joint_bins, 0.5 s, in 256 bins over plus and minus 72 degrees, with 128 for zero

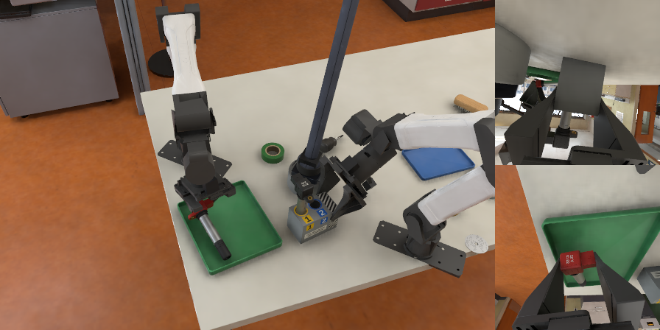R joints 38 -21 137 50 85 -21, 214 -182 51, 14 22 -97, -86 51 -1, 52. L joints 115 -23 150 39 148 73, 91 81 51, 71 -48 -52, 56 83 0, 60. Camera 765 219 895, -61 -31 -73, -46 89 1

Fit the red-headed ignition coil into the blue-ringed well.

124 109 125 128 119 127 142 128 128 128 128 128 128 170
